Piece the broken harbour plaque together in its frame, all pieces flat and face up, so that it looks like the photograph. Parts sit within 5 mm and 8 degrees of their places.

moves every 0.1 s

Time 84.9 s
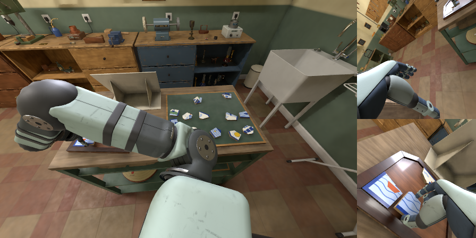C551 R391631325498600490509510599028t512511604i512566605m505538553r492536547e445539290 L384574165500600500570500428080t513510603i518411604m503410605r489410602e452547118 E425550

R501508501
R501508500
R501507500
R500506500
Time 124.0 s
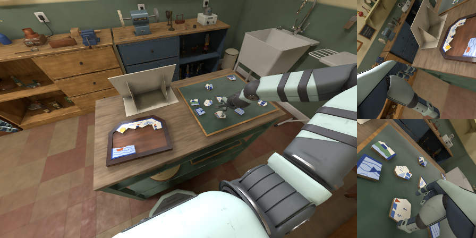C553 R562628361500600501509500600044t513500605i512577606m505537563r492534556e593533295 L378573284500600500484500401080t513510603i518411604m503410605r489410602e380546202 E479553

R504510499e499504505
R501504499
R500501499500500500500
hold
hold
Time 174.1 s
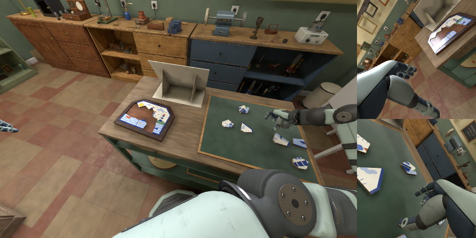C553 R616624337501600500495500600040t513504604i513575605m505537562r492534555e620583248 L378573284500600500484500401080t513510603i518411604m503410605r489410602e380547202 E479553

R556501468500515500500e497496471
R554502467500515500500
R552503466500515500500
R545508470500513500500
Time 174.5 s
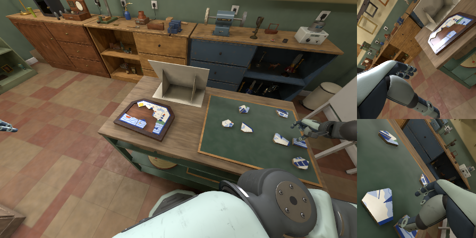C553 R643624320500600500521500598040t513504604i513575605m505537562r492534555e618582237 L378573284500600500484500401080t513510603i518411604m503410605r489410602e380546202 E479553

R536512476500510500500
R522515485500506500500
R510516493500503500500
R503510498
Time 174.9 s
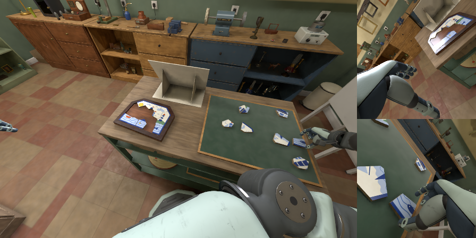C553 R651630315500600500528500596040t513504604i513575605m505537562r492534555e617583233 L378573284500600500484500401080t513510603i518411604m503410605r489410602e380546202 E479553

R501504500
hold
hold
R499501500
hold
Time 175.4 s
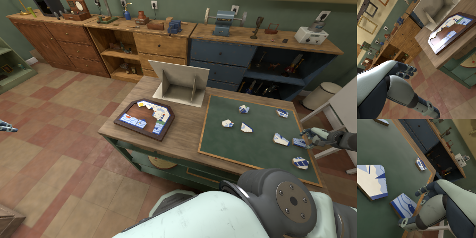C553 R651630315500600500528500596040t513504604i513575605m505537562r492534555e617584233 L378573284500600500484500401080t513510603i518411604m503410605r489410602e380546202 E479553

R499503500
R499506502
R499509502499499499500
R499511501
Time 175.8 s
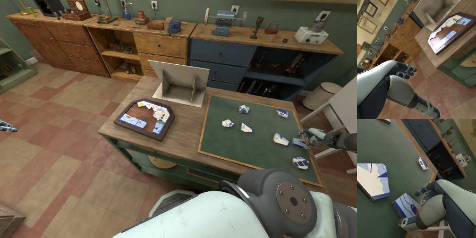C553 R651633316501600499528501596040t513504604i513575605m505537562r492534555e617584233 L378573284500600500484500401080t513510603i518411604m503410605r489410602e380546202 E479553

R499510500500500500500t500501500i500499500
R500507499t500506500i500494500m500500499r500500499
R500504499t500501500i500499500m500500501r500499500
R500503500t500503500i500497500m500500501r500499500
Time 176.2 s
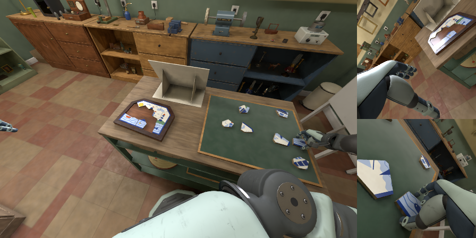C553 R651635316500600499528500596035t513507604i513572605m505537562r492533555e617585233 L378573284500600500484500401080t513510603i518411604m503410605r489410602e380546202 E479553

Rt500499500i500502500m500500501r500500501
hold
Rt500502500i500497500
Rt500505500i500495500
hold
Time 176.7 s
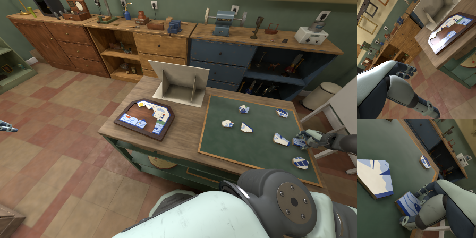C553 R651635316500600499528500596032t513508604i513570605m505537563r492534556e617586233 L378573284500600500484500401080t513510603i518411604m503410605r489410602e380546202 E479553

Rt500505500i500495500
Rt500504500i500495500
Rt500499500i500499500
Rt500504500i500496500m500500499r500500499
Rt500509499i500492499m500500497r500500497
Rt501512499i501489499
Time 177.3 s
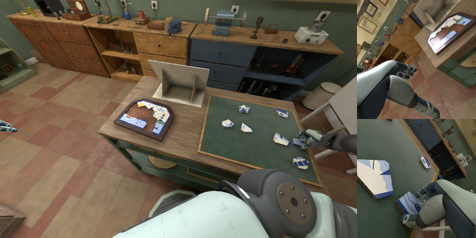C553 R651635316501600499528500596027t513512604i513566605m505537561r492534554e617586233 L378573284500600500484500401080t513510603i518411604m503410605r489410602e380546202 E479553

Rt500511499m500500497
Rt500513498i501487498m500500497r500500498
Rr500500498
Rm500500497r500500498
Rr500500498
hold
Rm500500498r500500498
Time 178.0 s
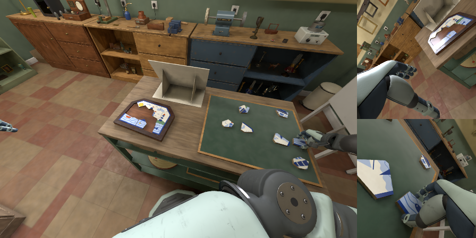C553 R651635316501600499528500596026t512513604i512565605m505537555r492534550e617586233 L378573284500600500484500401080t513510603i518411604m503410605r489410602e380546202 E479553

hold
R499501499
Rm500501498r500501498
hold
hold
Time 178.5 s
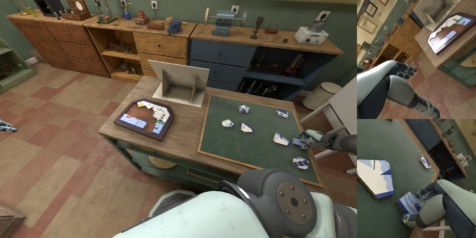C553 R651635316501600499528500596027t512513604i512565605m505538553r492535548e617586233 L378573284500600500484500401080t513510603i518411604m503410605r489410602e380546202 E479553

R501492500
R500482502r500501499
R493475512
R484473524e506491519
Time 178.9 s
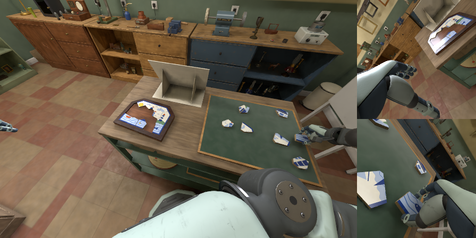C553 R650629318500600500528500596027t512513604i512565605m505538553r492536547e617582235 L378573284500600500484500401080t513510603i518411604m503410605r489410602e380546202 E479553

R474481540499500500500e508493533
R466491552
R460498556499500500500
R457500554
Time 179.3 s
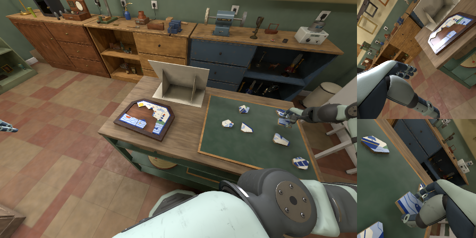C553 R633623341500600498528502596027t512513604i512565605m505538553r492536547e621579251 L378573284500600500484500401080t513510603i518411604m503410605r489410602e380547202 E479553

R453500549
R449499544499499500500
R444499538
R440500533
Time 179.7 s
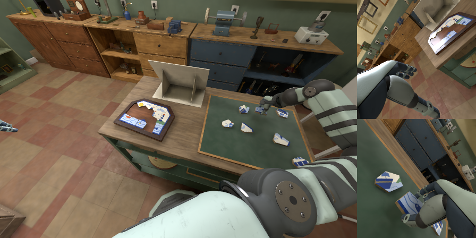C553 R610623360500600497527503596027t512513604i512565605m505538553r492536547e619576272 L378573284500600500484500401080t513510603i518411604m503410605r489410602e380546202 E479553

R437500526500500501500
R435500519499500501500
R434500513
R432500508499499500500
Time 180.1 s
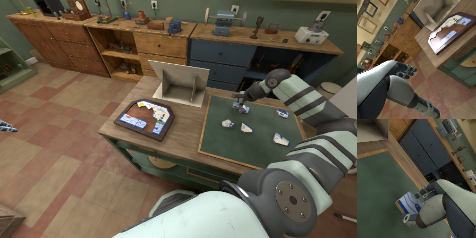C553 R581624368500600496527504596027t512513604i512565605m505538553r492536547e612572291 L378573284500600500484500401080t513510603i518411604m503410605r489410602e380546202 E479553

R431500503499499501500
R431500498e467483539
R431500494499500501500e462475537
R432499491e456468534
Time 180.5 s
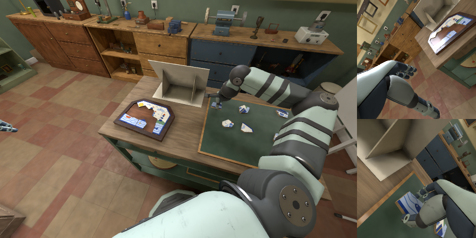C553 R550624367499600494526506596027t512513604i512565605m505538553r492536547e597564308 L378573284500600500484500401080t513510603i518411604m503410605r489410602e380546202 E479553

R433499487499500500500e449463530
R434499484499499500500e442460524
R434500482e436460517
R434500480499500501500e430460509
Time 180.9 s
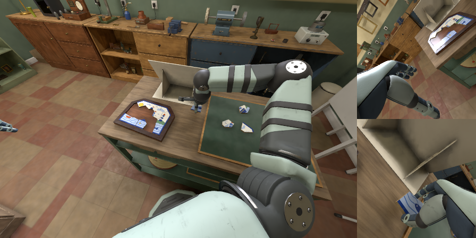C553 R521623361499600493525507597027t512513604i512565605m505538553r492536547e573547319 L378573284500600500484500401080t513510603i518411604m503410605r489410602e380546201 E479553

R434499478e426463501
R435499477499500501500e425468492
R436500475e429479487
R436500474499499501500e433488484
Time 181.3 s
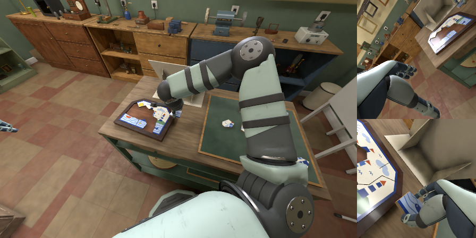C553 R493623350498600492525508596027t512513604i512565605m505538553r492536547e540534317 L378573284500600500484500401080t513510603i518411604m503410605r489410602e381546202 E479553

R437500474e437495481
R438501474
R445505476
R455509481499499500500
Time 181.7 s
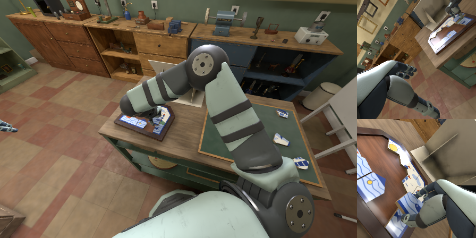C553 R467625340498600491524509597027t512513604i512565605m505538553r492536547e515535309 L378573284500600500484500401080t513510603i518411604m503410605r489410602e381547202 E479553

R471513488
R487514494
R497509498500500501500
hold
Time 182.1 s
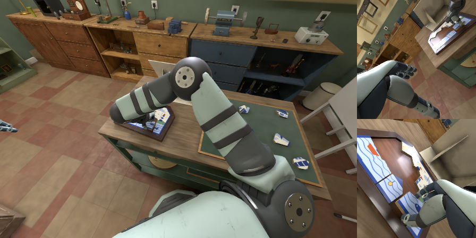C553 R461629338498599490524510597027t512513604i512565605m505538553r492536547e507540306 L378573284500600500484500401080t513510603i518411604m503410605r489410602e381547202 E479553

R501501499
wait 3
R502500500
hold
R502500499
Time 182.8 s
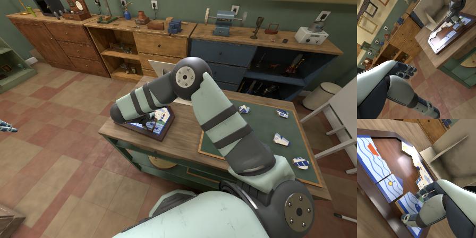C553 R461629338498599490524510597027t512513604i512565605m505538553r492536547e507540307 L378573284500600500484500401080t513510603i518411604m503410605r489410602e381547202 E479553

R502500499
hold
hold
R500503500501499500500
R499505500502499500500
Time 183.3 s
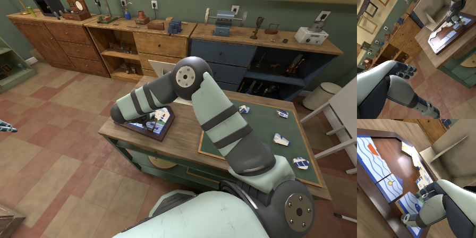C553 R461629338498600491523510597027t512513604i512565605m505538553r492536546e507540307 L378573284500600500484500401080t513510603i518411604m503410605r489410602e381547202 E479553

R499507499502499500500
R500507499
R501507499
R502507500
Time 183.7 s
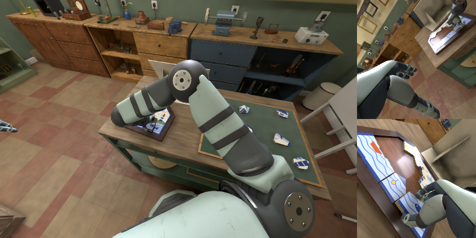C553 R460632338498600492522508597027t512513604i512565605m505538553r492536546e505542307 L378573284500600500484500401080t513510603i518411604m503410605r489410602e381547202 E479553

R502507500
R501506500
hold
hold
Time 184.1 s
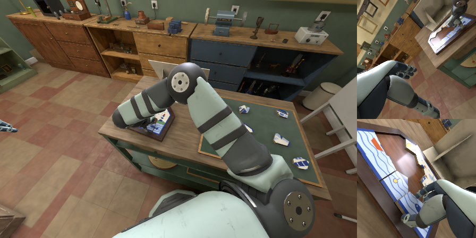C553 R460634338498600492522508597027t512513604i512565605m505538553r492536547e505543307 L378573284500600500484500401080t513510603i518411604m503410605r489410602e381547202 E479553

hold
R501501498
hold
R501501498500501500500
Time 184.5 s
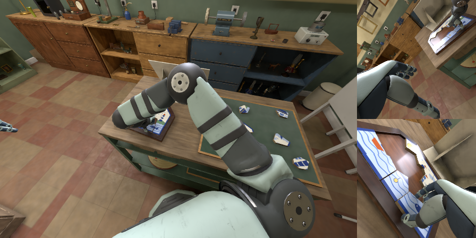C553 R460635338498600492522508597026t512513604i512565605m505538553r492536547e505543307 L378573284500600500484500401080t513510603i518411604m503410605r489410602e381547202 E479553

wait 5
R501500498
hold
hold
Rt500508499i501490499
Rt500503500i500497500
Rt500499500i500501500
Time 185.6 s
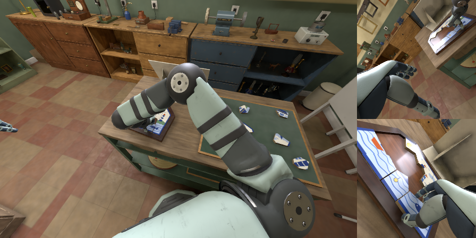C553 R460635337498600492523508597027t512513604i512567606m505538553r492536547e504543307 L378573284500600500484500401080t513510603i518411604m503410605r489410602e381547201 E479553

R501501499
Rt500499500
Rt500498500i500499500
Rt500496500i500502500
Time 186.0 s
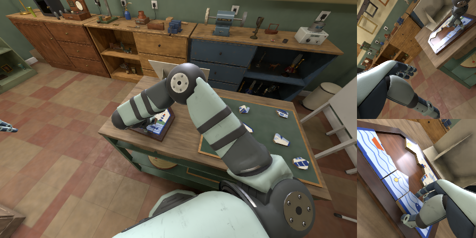C553 R460635337498600492523508597029t512511604i512569606m505538553r492536546e504543307 L378573284500600500484500401080t513510603i518411604m503410605r489410602e381547202 E479553

Rt500494500i500504500m500499503r500499503
Rt500496500i500504500m500500505r500498505
Ri500502500m500500505r500498506
Rm500500505r500499505
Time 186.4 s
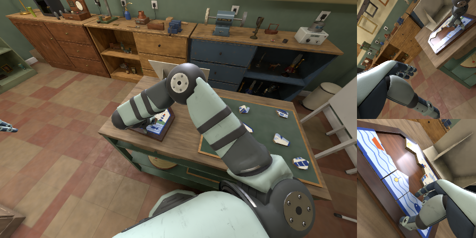C553 R460635337498600492523508597035t512507604i512573606m505537557r492534551e504543307 L378573284500600500484500401080t513510603i518411604m503410605r489410602e381547202 E479553

Ri500499500m500499504r500500504
Rm500499504
hold
Rr500500501
R501499499
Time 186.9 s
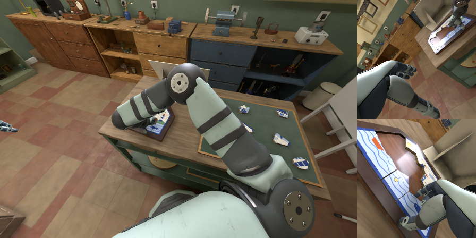C553 R460635337498600492523508597035t512507604i512572606m505536562r492534555e504543307 L378573284500600500484500401080t513510603i518411604m503410605r489410602e381547202 E479553

R501492500
R504484501501499500500
R514478505502496500500
R526476510502492500500t500499500i500501500
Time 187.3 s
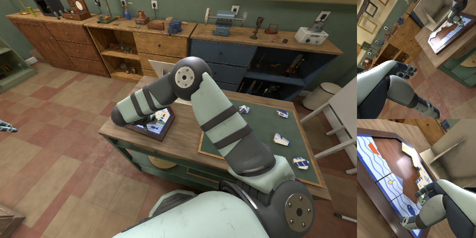C553 R463628338498600494521506598035t512507604i512572606m505536562r492534555e508538307 L378573284500600500484500401080t513510603i518411604m503410605r489410602e381547202 E479553

R542482517502488500500
R555492522501484501500e565484520
R560499524501482501500e574492520
R561501523501482501500t500498500i500501500e577497514
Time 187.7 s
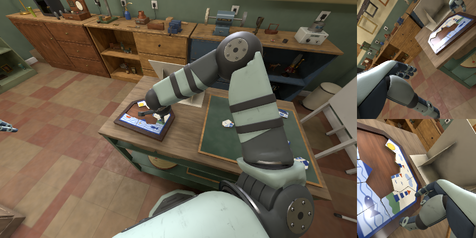C553 R484623347499600496498504600036t512506604i512573606m505536562r492534555e534531313 L378573284500600500484500401080t513510603i518411604m503410605r489410602e381546202 E479553

R561501521501482500500e581502506
R561501520501482500500i500502500e584509498
R562501519501482500500e585517490
R563501518501482500500t501499500e582524482
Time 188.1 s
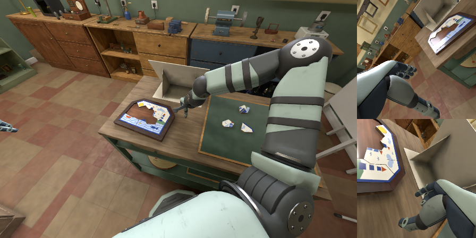C553 R510623357499600497472503596038t512504604i512574606m505536562r492534555e571534313 L378573284500600500484500401080t513510603i518411604m503410605r489410602e381547201 E479553

R563501517500482500500
R563501516500482500500t500498500i500502500
R563501514501481500500
R562501512502481500500t500498500
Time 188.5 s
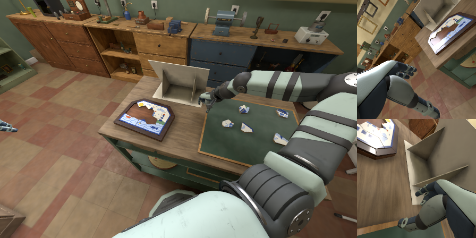C553 R538623364499600497447502585041t512503604i512576606m505536562r492534555e599548300 L378573284500600500484500401080t513510603i518411604m503410605r489410602e380547202 E479553

R562502511501482500500
R563502511501482500500i500501500e521529483
R564501510501481499500t500499500e513527491
R564501507501481499500t500499500i501502500e504514499
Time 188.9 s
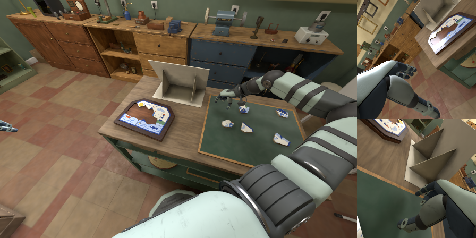C553 R565623369499600499425500567043t513502604i512577606m505536562r492534556e609561292 L378573284500600500484500401080t513510603i518411604m503410605r489410602e380546202 E479553

R564502506501482499500t500499500e495496507
R562502506501483499500t500499500
R554505504501485499500
R544508504501487499500
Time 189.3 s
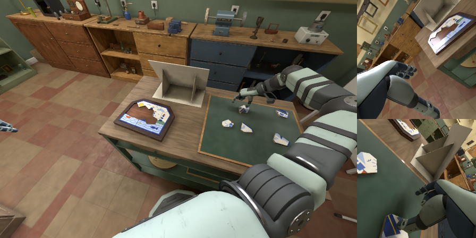C553 R592625371499600500411500546045t513500604i513578606m505536562r492534556e605558298 L378573284500600500484500401080t513510603i518411604m503410605r489410602e380547202 E479553

R529512502501492499500
R514514500500496500500
R505509499500499500500
R501503500
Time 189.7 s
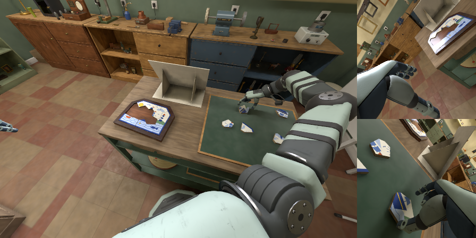C553 R600629372500600500407500538045t513500604i513578606m505536562r492534556e601560303 L378573284500600500484500401080t513510603i518411604m503410605r489410602e380547201 E479553

hold
hold
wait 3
R499500499
hold
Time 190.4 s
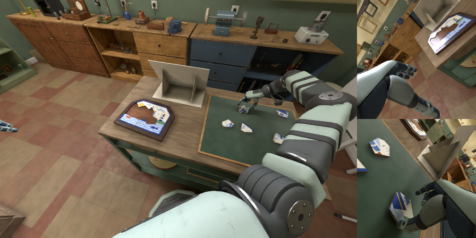C553 R600629372500600500408500538045t513500604i513578606m505536562r492534556e601560303 L378573284500600500484500401080t513510603i518411604m503410605r489410602e380547202 E479553

hold
hold
R500505497
R500510496499500499500
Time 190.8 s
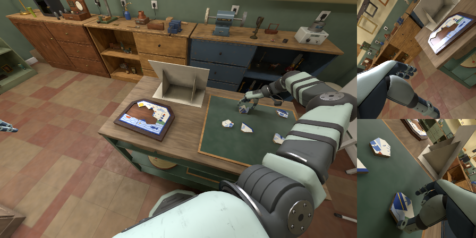C553 R600630372500600500408500538045t513500604i513578606m505536562r492534556e602560303 L378573284500600500484500401080t513510603i518411604m503410605r489410602e380547202 E479553

R501514497
R501515498t500501500
R500512499t500504500i500498500
R500506499t500508501i500493501m500500498r500500498
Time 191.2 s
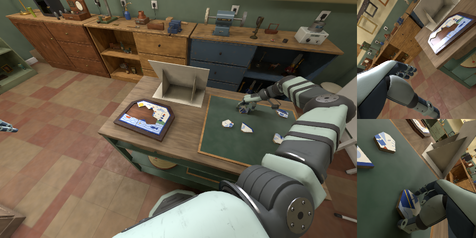C553 R600636371501600499408501538042t513502604i513577606m505536562r492534555e602562303 L378573284500600500484500401080t513510603i518411604m503410605r489410602e380547202 E479553

R500503499t500501500i500501500m500501500r500501500
R500501499t500498500i500501499m500500501r500500501
Rm500500501r500500501
Rt500501500i500501500
Rt500504500i500498500
